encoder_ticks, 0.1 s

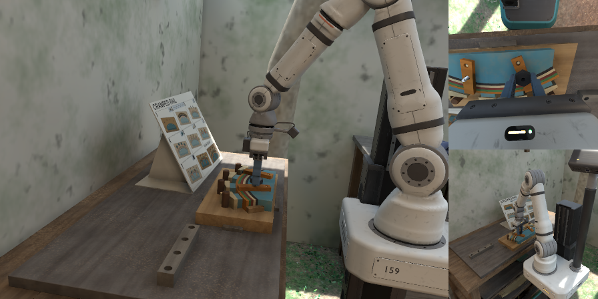R joints 107 15 129 0 36 158, -51 -373 118, 0 -1 -100, 100 10 0, 30. Torso joints 469. Base. Camera 963 -255 457, -95 -20 -25, -23 97 7
3261,2214,3515,2049,2458,3844,30,469,0,0,2048

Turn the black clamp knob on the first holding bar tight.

3262,2215,3515,2049,2459,3857,0,469,0,0,2048
